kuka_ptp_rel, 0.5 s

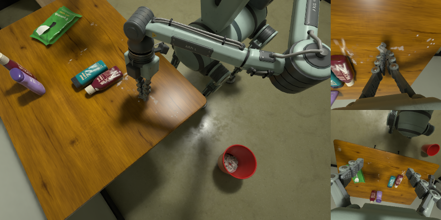R joints 133 49 -93 108 -53 109 -116, 410 -189 1033, 0 0 -100, 0 100 0, 116. L joints 86 36 -84 98 76 -92 76, 601 126 764, 20 5 -98, -25 97 0, 4. Torso joints 235. Camera 694 383 1267, -20 -29 -94, -76 65 -5

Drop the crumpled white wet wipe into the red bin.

R: PTP_REL {A1 -0.05, A2 0.01, A3 -0.02, A4 0.09, A5 -0.04, A6 -0.07, A7 0.03}
L: PTP_REL {A1 -0.27, A2 2.84, A3 0.17, A4 2.39, A5 0.09, A6 0.12, A7 -0.43}
L: GRIP(6.1)
